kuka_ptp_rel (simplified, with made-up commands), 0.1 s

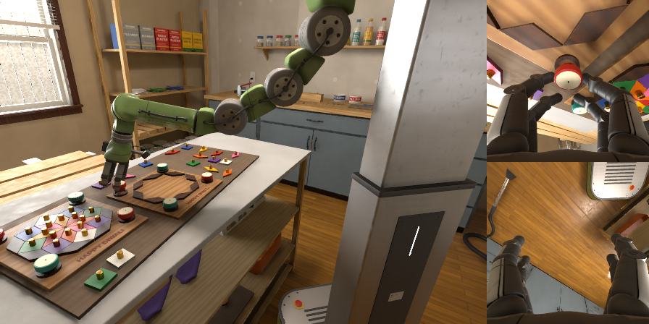R joints 44 -39 84 72 106 164 -28, 315 -424 148, 0 0 -100, 0 100 0, 126, tips 18 -74 147, 18 74 147, -18 74 147, -18 -74 147. L joints 78 35 12 53 147 99 71, 199 815 62, 1 31 -95, -100 2 0, 37, tips 18 27 147, 18 -26 147, -18 -16 144, -18 17 145. Torso joints 764. Base. Camera -613 558 442, 91 -19 -37, -20 -98 2

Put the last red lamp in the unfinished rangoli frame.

L: PTP_REL {A1 -0.04, A2 0.10, A3 -0.11, A4 -0.12, A5 0.05, A6 -0.16, A7 0.12}
L: GRIP(21.6)
L: SET_thumb({thumb_x 0.0, thumb_y 2.7, thumb_z 1.0})
L: SET_index({index_x 0.0, index_y -2.6, index_z 0.6})
L: SET_middle({middle_x 0.0, middle_y -1.7, middle_z 0.4})
L: SET_ring({ring_x 0.0, ring_y 2.2, ring_z 1.0})
